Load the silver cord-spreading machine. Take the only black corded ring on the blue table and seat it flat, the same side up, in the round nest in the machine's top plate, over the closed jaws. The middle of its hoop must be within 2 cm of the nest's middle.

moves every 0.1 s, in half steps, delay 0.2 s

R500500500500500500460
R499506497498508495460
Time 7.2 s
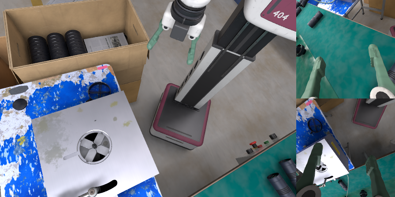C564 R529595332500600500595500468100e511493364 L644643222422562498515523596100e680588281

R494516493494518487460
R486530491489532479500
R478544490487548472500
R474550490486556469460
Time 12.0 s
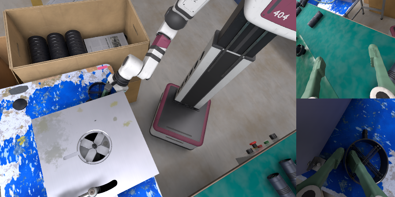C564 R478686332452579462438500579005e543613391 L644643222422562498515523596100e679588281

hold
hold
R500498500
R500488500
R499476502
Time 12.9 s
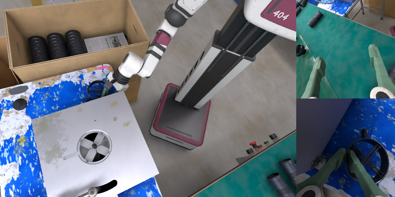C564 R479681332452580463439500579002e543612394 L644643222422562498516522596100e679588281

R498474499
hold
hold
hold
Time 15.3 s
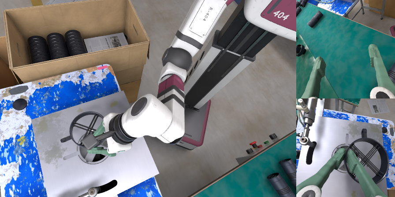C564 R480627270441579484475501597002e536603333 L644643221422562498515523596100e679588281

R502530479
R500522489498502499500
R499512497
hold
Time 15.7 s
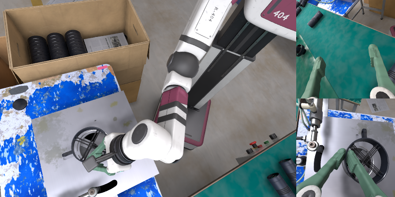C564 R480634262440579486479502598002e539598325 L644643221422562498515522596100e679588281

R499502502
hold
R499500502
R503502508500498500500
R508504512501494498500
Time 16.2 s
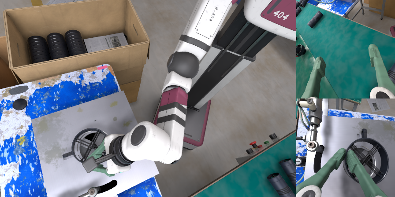C564 R480635262440579486479502598002e539598325 L644643222422562498516522596100e679588281

R507506509
R504506506
R501512503
R500516500
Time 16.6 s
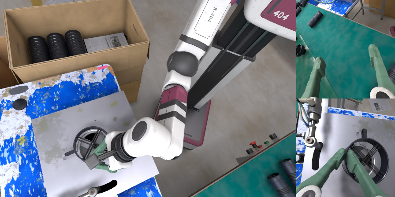C564 R481636264441579484477502597002e539600327 L644643222422562498516522596100e679588281

R500518500498500499500
R500518500496498500500
R500518500492494499500
R501518498486490497500
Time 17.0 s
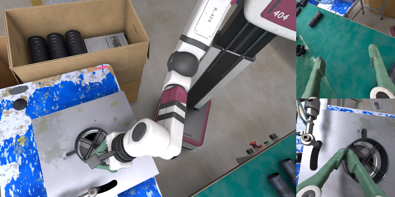C564 R481639264441579484477503597002e539601327 L644643221422562498515522596100e679588281

R500518500482488495500
R500518500482488495500
R500516500481488495500
R500518500481488493500
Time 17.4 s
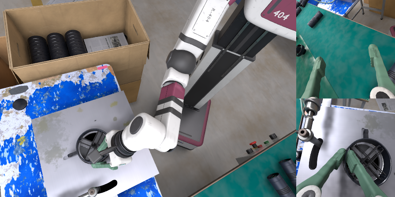C564 R482643264444578473471512595002e539604333 L644643222422562498515522596100e679588281

R500520500483490494500
R502522501486492492500
R501520503490496494500
R500514504493498495500
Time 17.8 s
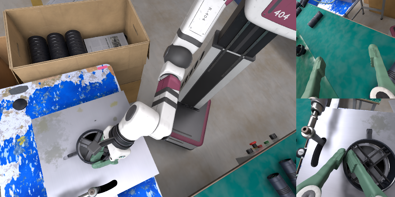C564 R482644263449575457462525589003e538607339 L645643222421562498515523596100e679588281

hold
hold
R500514504497498497500
R500514504491494496500
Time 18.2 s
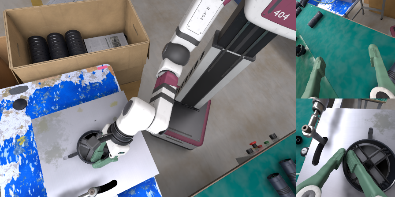C564 R482645263452573452460531586003e537608342 L645643222421562498515523596100e679588281

R501516503489494496500
R501516503490494494500
R500516504
R500516506497500497500
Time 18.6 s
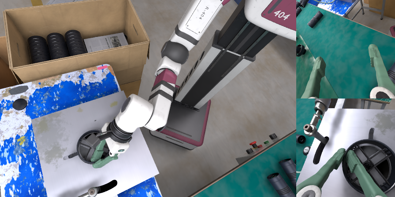C564 R482645263455572447457535583003e537609345 L645643222421562498515523596100e679588281

hold
hold
hold
R500512504
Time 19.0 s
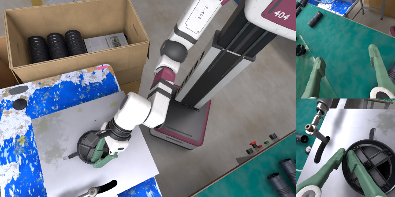C564 R482645263457571444456537582004e536610346 L645643222421562498515523596100e679588281

R502510505
R502506505
R502504505
hold
hold
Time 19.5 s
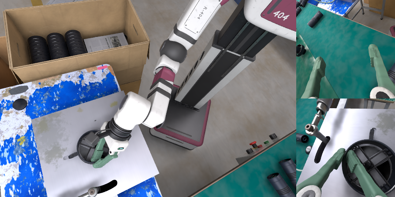C564 R482645263457571444456538581004e536610347 L644643221422562498516522596100e679588281

hold
R500502504
R500500504
hold
R502500505
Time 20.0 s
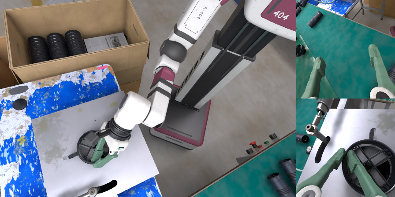C564 R482644263458571444456538581004e536610347 L644643221422562498516522596100e679588281

hold
R500506504
R500510504
R500514504500502500500
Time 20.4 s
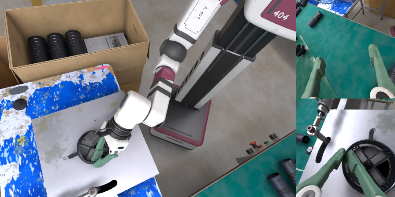C564 R482644263457571444456538581003e536610347 L644643221422562498516522596100e679588281

R500518504503502499500
R501520503
R501520503501504498500
R500518504
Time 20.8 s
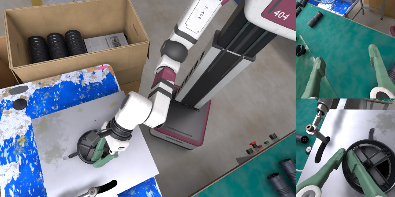C564 R482644263456571445456537582003e537610346 L645643222421562498515523596100e679588281

R500518504
R500518504500502496500
hold
hold
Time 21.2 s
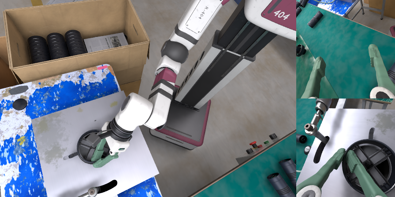C564 R482645263455571446457536583003e537610346 L645643222421562498515523596100e679588281

R500510504504508501510
R500508506512512502500
R500504504518514505500
R502500505519516505500
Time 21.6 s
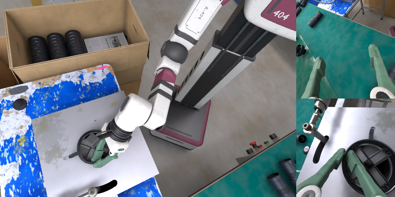C564 R482646263455573448458534584004e537609345 L644643222422562498515523596100e679588281

R503496503518514505500
R500494504515512506500
R500494506509508504500
R499492504
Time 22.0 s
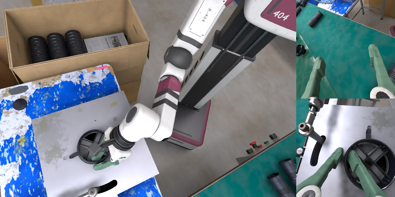C564 R483645263448577462465521591015e539607338 L645643221422562498515522596100e680588281

hold
R499496502
hold
R499498502
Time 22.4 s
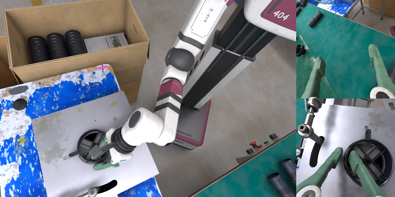C564 R482644264446578467468517593015e540606335 L644643221422562498516522596100e679588281

hold
R497496501
R495494502500500500484
hold
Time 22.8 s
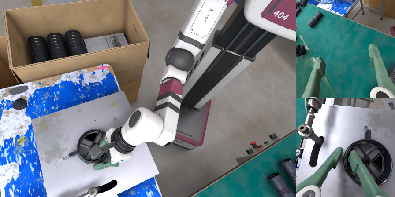C564 R482644264446578467468517593015e540606336 L644643221422562498516522596100e679588281

hold
L500500500
hold
hold
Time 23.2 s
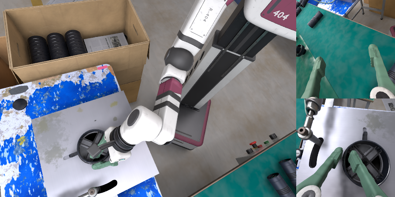C564 R482643264446578468468517593014e539606336 L644643222422562498516523596100e679588281

hold
hold
hold
R500504500498498499500
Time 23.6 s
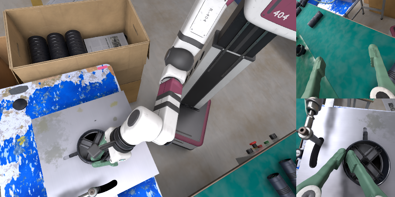C564 R482643264446578467468517593002e539606336 L644643222422562498515522596100e679588281

R502506501
R502508501496498499500
R500510500494498498500
R500512500494496498500 L500500500
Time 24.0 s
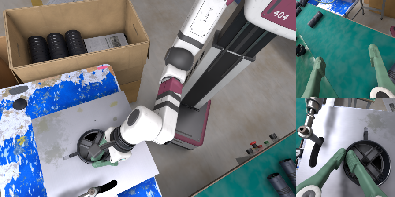C564 R482644264446577466467518593002e539606336 L644643222422562498515523596100e679588281

R500514500
R500514500499498497500
hold
hold
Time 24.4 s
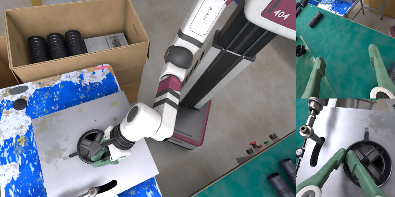C564 R482644264447576462465521591002e539607338 L645643222421562498515523596100e679588281

R500512500504504500510
R500510500509506499500
R500508500511508500500
R500504500513508501500
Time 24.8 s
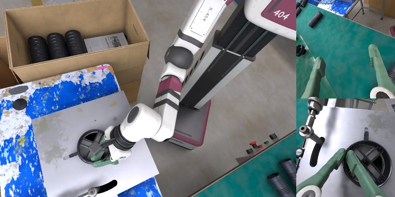C564 R482644264446576464466519592002e539607337 L645643222421562498515523596100e679588281

R500500500510506502500
R499490497507506503500
R502490501
R502486501502502501500
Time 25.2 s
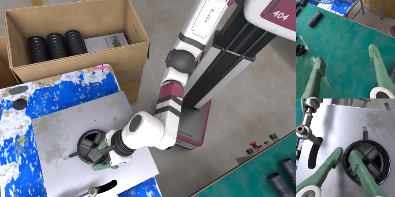C564 R482644264444578473471512595016e540605333 L644643221422562498515522596100e680588281

R502474501
R504458501500500500540
R512440507500500500540
R524426511500500500540
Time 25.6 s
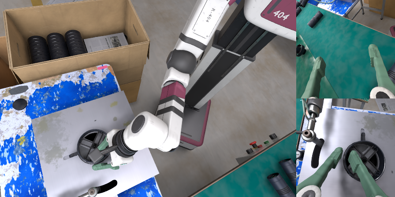C564 R482639264443578475472510595016e540604332 L644643222422562498516522596100e680588281

R535424515501500498540
R539432517503500499540
R531452514502500501540
R521474508
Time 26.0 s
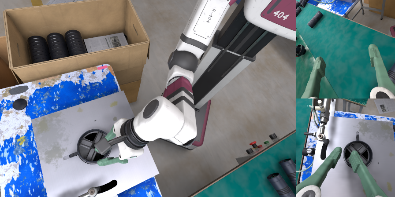C564 R488624267444579475472511595024e541604332 L644643222422562498516522596100e679588281

R509490504
hold
hold
hold
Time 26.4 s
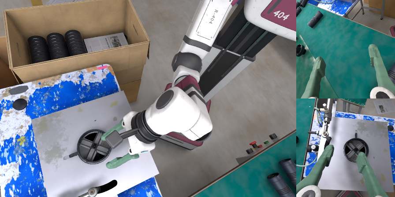C564 R492618268443579475472510595057e544604331 L644643222422562498516522596100e679588281

hold
hold
hold
hold
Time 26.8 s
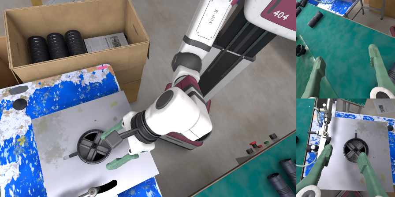C564 R492618268443579475472510595060e544604331 L644643222422562498516522596100e679588281

hold
hold
hold
hold
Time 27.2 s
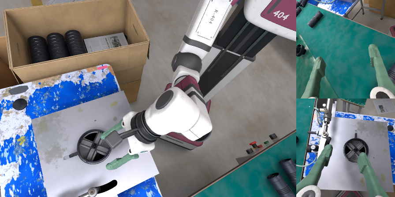C564 R492618268443579475472510595060e544604331 L644643222422562498516522596100e679588281

done
